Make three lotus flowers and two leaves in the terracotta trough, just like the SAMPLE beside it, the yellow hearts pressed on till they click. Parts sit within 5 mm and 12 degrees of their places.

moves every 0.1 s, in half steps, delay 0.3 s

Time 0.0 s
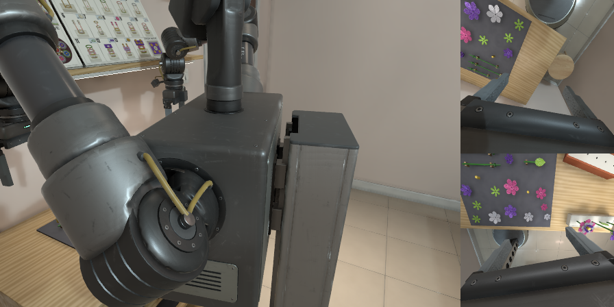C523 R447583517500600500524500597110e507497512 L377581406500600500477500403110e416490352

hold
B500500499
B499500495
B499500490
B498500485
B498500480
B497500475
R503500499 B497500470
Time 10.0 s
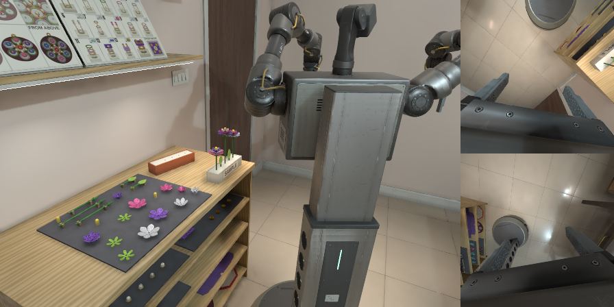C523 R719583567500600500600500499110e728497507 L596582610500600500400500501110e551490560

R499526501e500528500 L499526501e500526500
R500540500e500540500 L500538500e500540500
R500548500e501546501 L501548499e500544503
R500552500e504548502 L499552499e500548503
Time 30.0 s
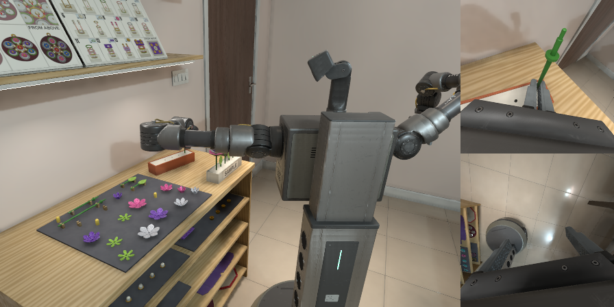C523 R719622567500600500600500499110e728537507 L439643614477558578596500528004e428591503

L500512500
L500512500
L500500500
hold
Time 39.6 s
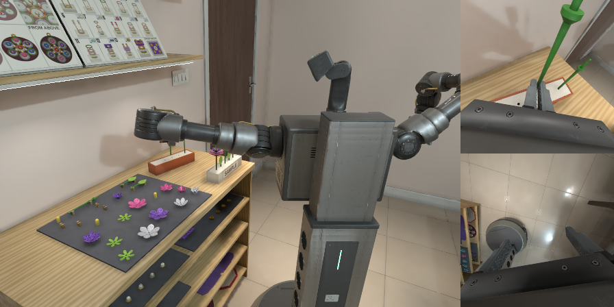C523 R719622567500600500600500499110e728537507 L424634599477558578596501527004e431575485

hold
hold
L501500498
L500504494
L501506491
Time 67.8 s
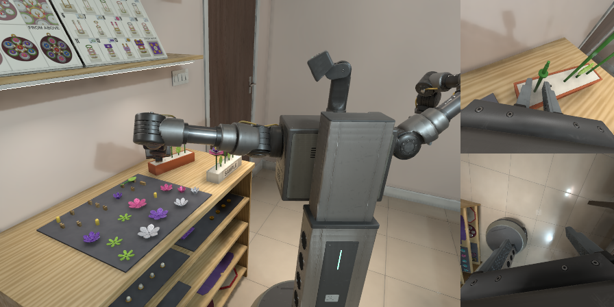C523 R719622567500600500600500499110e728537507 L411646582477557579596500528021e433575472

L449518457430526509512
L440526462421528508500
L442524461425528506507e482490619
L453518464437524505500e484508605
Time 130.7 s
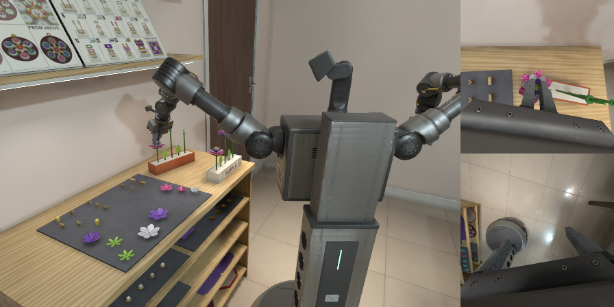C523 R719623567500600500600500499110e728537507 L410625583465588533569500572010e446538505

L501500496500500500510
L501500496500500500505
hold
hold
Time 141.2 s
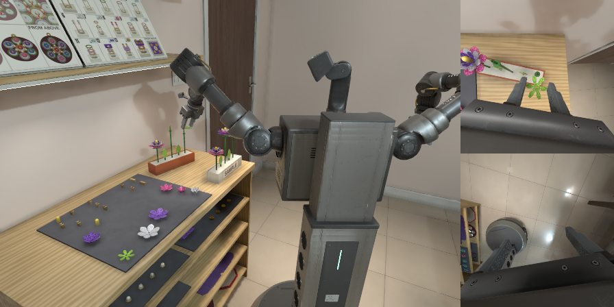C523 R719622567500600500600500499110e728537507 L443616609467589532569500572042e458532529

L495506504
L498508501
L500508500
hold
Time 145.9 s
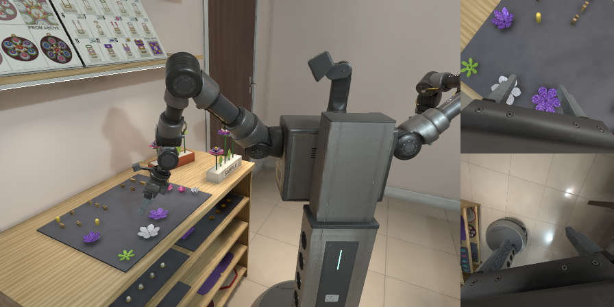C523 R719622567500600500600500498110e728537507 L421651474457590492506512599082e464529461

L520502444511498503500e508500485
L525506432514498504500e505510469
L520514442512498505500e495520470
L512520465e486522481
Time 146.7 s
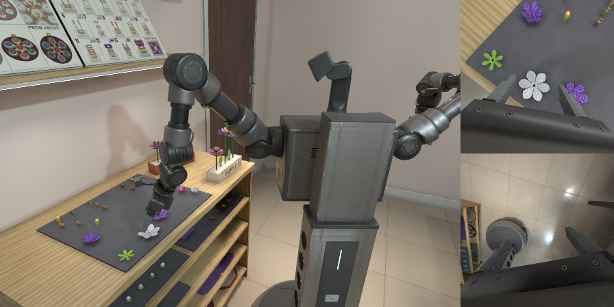C523 R719622566500600500600500499110e728537507 L427653456453588502503500600082e464529461

L501520502e478518505
L499538502e459538509
L499546502e458544500
L498538501e474534491
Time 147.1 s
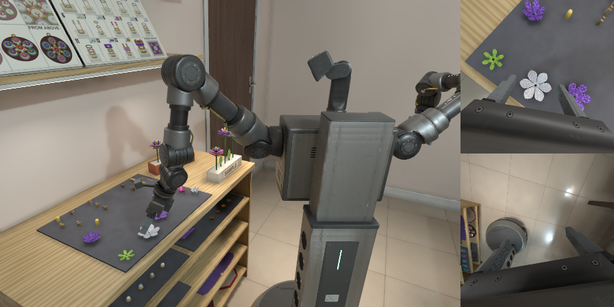C523 R719622567500600500600500499110e728537507 L427654456453588501503500600082e463529461

L502522499e487522491
hold
hold
L500500500500500500497
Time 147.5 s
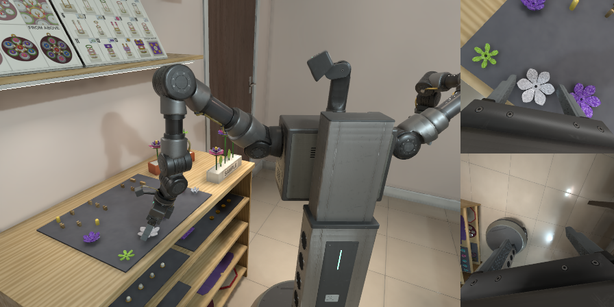C523 R719622567500600500600500499110e728537507 L426661456453588501503500600082e456537461

hold
hold
hold
L500498500500500500497
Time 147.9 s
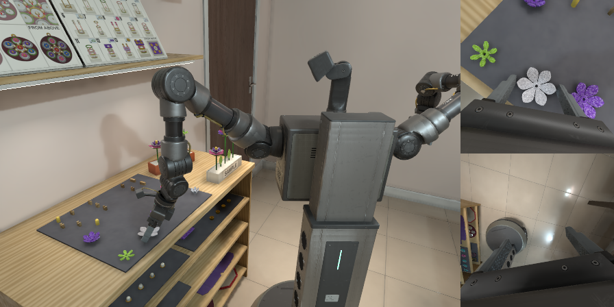C523 R719622567500600500600500499110e728537507 L427662456453588501503500600082e455538461

hold
L500500500500500500497
hold
L500496500
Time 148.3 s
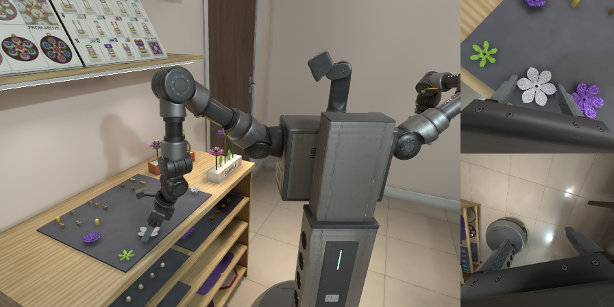C523 R719622567500600500600500499110e728537507 L427662456453588501503500600076e455538461

L500478500500500500497
L500458506502500499500
L497444530505508496500e522450550
L495440560512516492497e512452574
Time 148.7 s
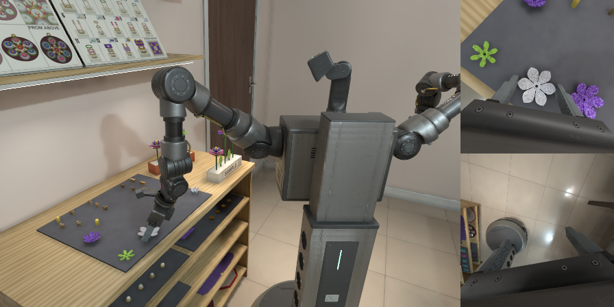C523 R719622567500600500600500499110e728537507 L427662456453588501503500600074e456538461

L491454586518524490500e497468585
L489472600520530490500e493484565
L489484606522532489497e497492539
L489484606524532489500e500494521
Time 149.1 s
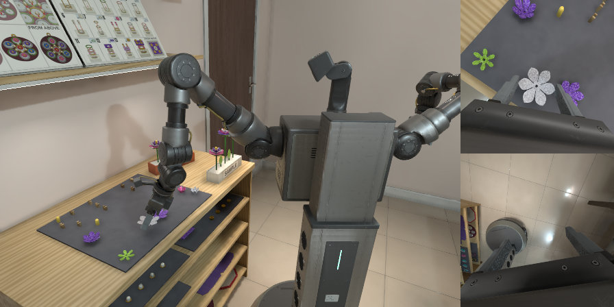C523 R719622567500600500600500499110e728537507 L426652462456589507508496600071e459529470

L490484604524532490500
L491486605522532491497
L491492605523532493500
L492496605523532493500
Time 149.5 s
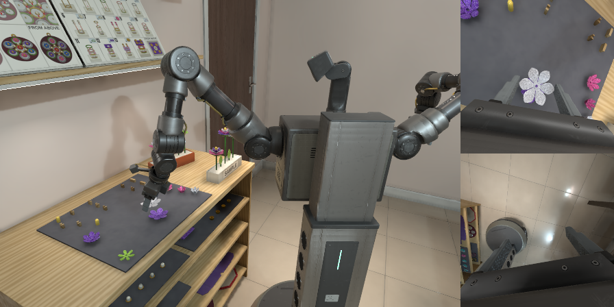C523 R719622567500600500600500499110e728537507 L424647483467590528528481594069e459526481

L495500606524534495497
L497502607524534497500
L499504611523532499500e465536509
L499506613523532499500e463540516
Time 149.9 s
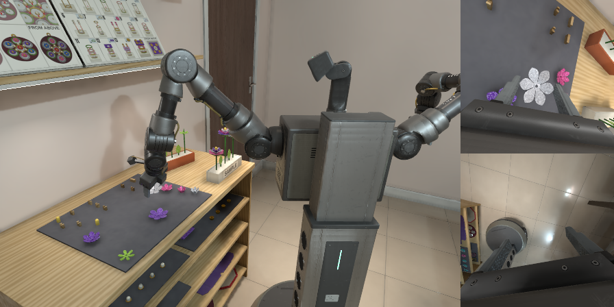C523 R719622567500600500600500499110e728537507 L423645504481585548547464581067e457528482

L504506616520532502497
L507504617519532507500e470538511
L512498615514528510500e478524517
L516490614509526514500
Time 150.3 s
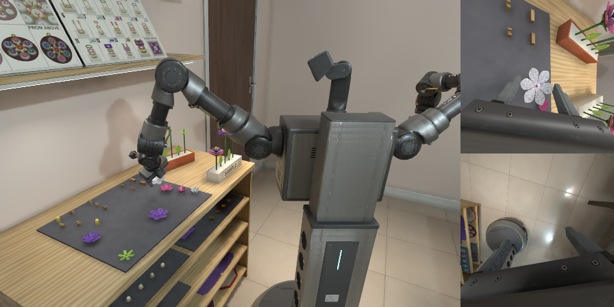C523 R719622567500600500600500499110e728537507 L422646527496577564563452561065e450535484

L523476608501522518497
L527464602496518520500
L533452594490516522500
L536444589486514523500
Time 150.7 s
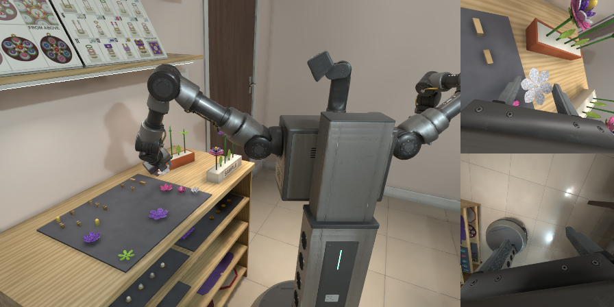C523 R719622567500600500600500499110e728537507 L425646551506570571577452542063e445540488

L538438584482512524497e559436557
L539436580480510523500e557444537
L539430578480510523500e552454526
L537430574479510521500e548462527
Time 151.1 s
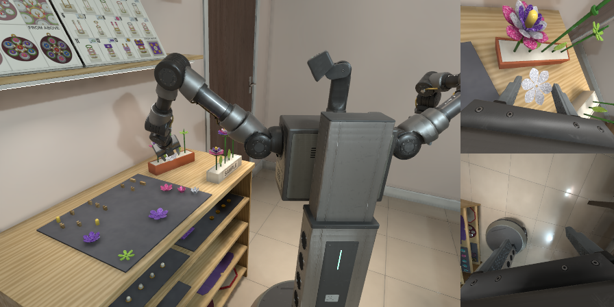C523 R719622567500600500600500499110e728537507 L431637571503575566588466534061e452531500

L537432572479508521497e542470533
L533440567479506519500e533480538
L521458556486504515500e516494537
L510480541492504509500e501506529
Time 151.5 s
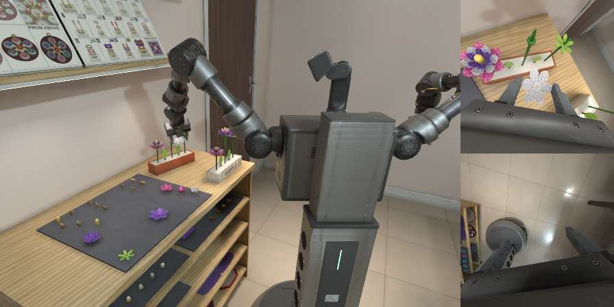C523 R719622567500600500600500499110e728537507 L439624587495584555594486531059e463521507

L503496522497502503500e495508516
L498500507498500501497
L498500501500500500496
L500498500500500500508
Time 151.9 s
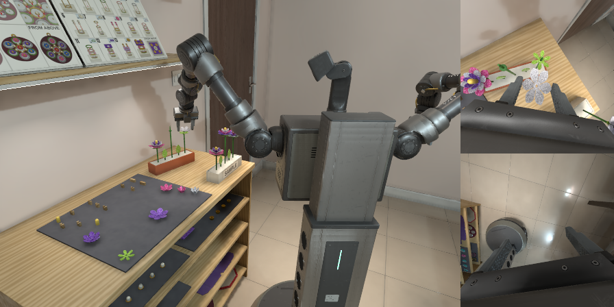C523 R719623567500600500600500499110e728537507 L444615598487588546596500528057e467519514

L502500499500500500508
hold
L499500498500500500508
hold
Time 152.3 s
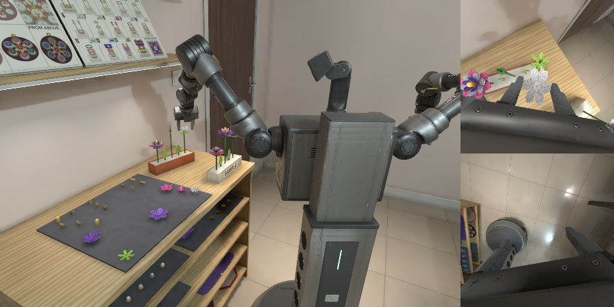C523 R719622567500600500600500499110e728537507 L444615599487588545596500528055e466520515

hold
L500500500
hold
hold
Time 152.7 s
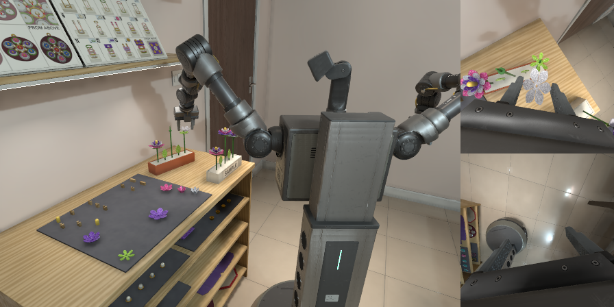C523 R719622567500600500600500499110e728537507 L444615599487588545596500528055e466520515

L493500519e486512510
L487500540e475526522
L484502555e468536531
L484504555500500500508e468540533
L487504546e475534529
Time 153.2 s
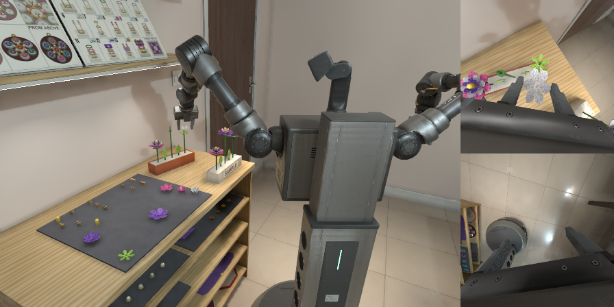C523 R719622567500600500600500499110e728537507 L444615601487588545596500528054e466521516

L490504530e484524522
L495504516e486516510
L497504505e486514502
L501506502e487514498
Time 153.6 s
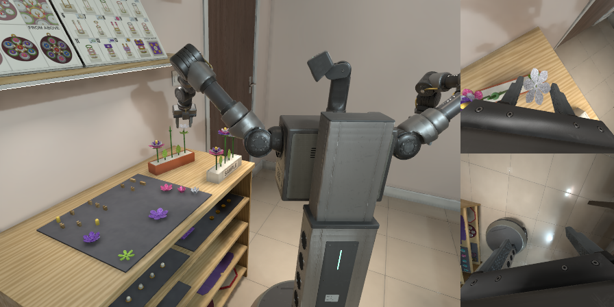C523 R719622567500600500600500499110e728537507 L440616612487589545596500528054e460528522

L500508500e487512498
hold
hold
hold
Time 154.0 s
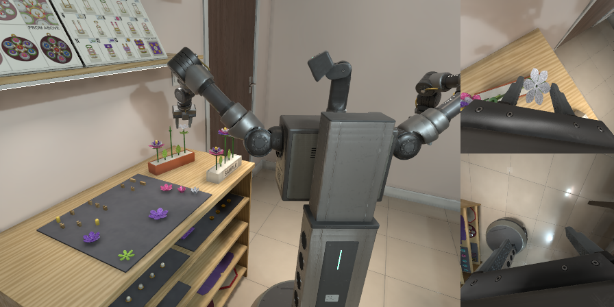C523 R719622567500600500600500499110e728537507 L440617613487588545596500528053e457531523

hold
hold
L500504500
L500508500500500500531
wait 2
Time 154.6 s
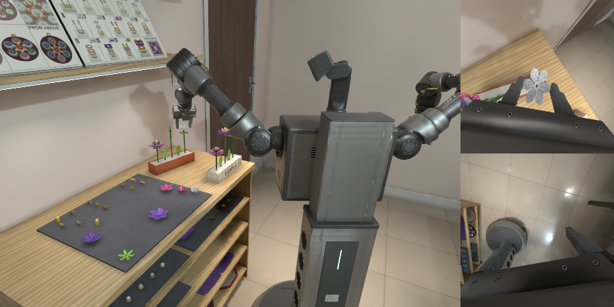C523 R719622567500600500600500499110e728537507 L440617613487588545596500528053e456532523

hold
L501498496
L505488482
L514480462
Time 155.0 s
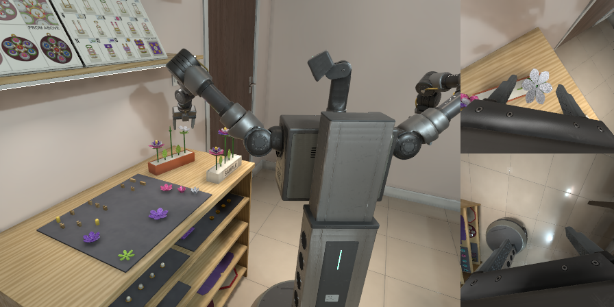C523 R719622567500600500600500499110e728537507 L440618613487588545596500528084e456532523

L532482442499508496500
L542494426500514494497
L518512409498514492500
L483524398498512492500
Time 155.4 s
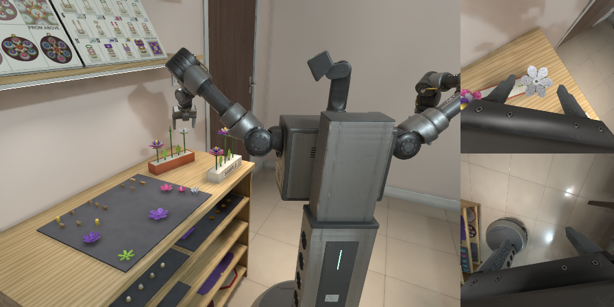C523 R719622567500600500600500499110e728537507 L441617610487588545596500528084e456531520

L460530397496512495500
L454530397496510495497e483526405
L453526395497510497500e495520408
L453524395499508496500e502518410
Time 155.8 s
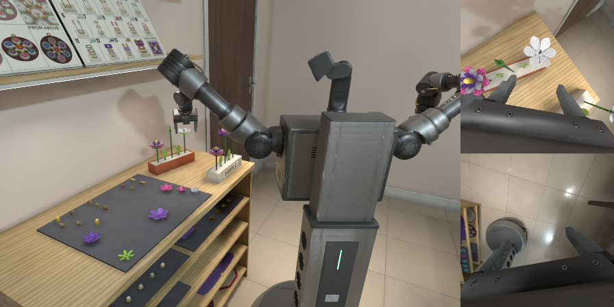C523 R719623567500600500600500499110e728537507 L444618592495589545598496519081e450533501

L453524395499508498500
L451526396498508499497
L451526396498508499500
L451526396498506499497
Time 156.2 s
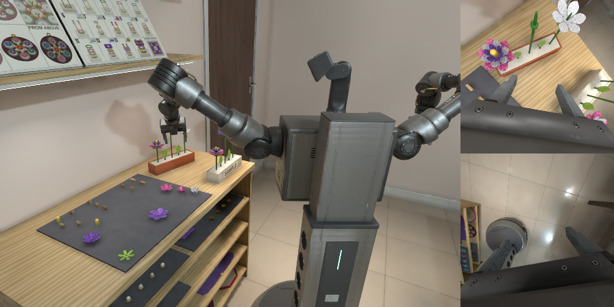C523 R719622567500600500600500499110e728537507 L435623571500590544599493512078e448538482

L453526393499506498500
L453524395500508500500
L453524395500508500500
L451524396498506501497
